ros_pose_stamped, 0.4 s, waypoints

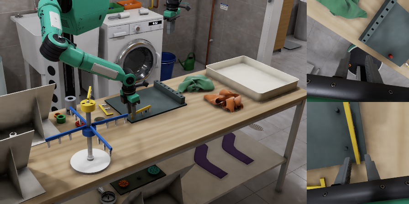R 578 -255 51, 6 12 -99, 91 -42 1, 28. L 547 188 358, 0 0 -100, -1 -100 0, 31. Base. Camera 1460 -1649 1017, -42 77 -48, 87 50 4
right_pose: {position: {x: 0.5783, y: -0.2549, z: 0.0507}, orientation: {x: -0.840, y: -0.539, z: -0.059, w: 0.035}}
right_gripper: {position: 0.0278}
left_pose: {position: {x: 0.5474, y: 0.1880, z: 0.3584}, orientation: {x: 1.000, y: -0.005, z: 0.002, w: 0.001}}
left_gripper: {position: 0.0308}
base: {forward: 0.0000, left: 0.0000, turn_left: 0.000}

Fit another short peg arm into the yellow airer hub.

right_pose: {position: {x: 0.5792, y: -0.2547, z: 0.0482}, orientation: {x: -0.840, y: -0.538, z: -0.060, w: 0.034}}
right_gripper: {position: 0.0000}
left_pose: {position: {x: 0.5473, y: 0.1880, z: 0.3584}, orientation: {x: 1.000, y: -0.005, z: 0.001, w: 0.001}}
base: {forward: -0.0001, left: 0.0000, turn_left: 0.000}
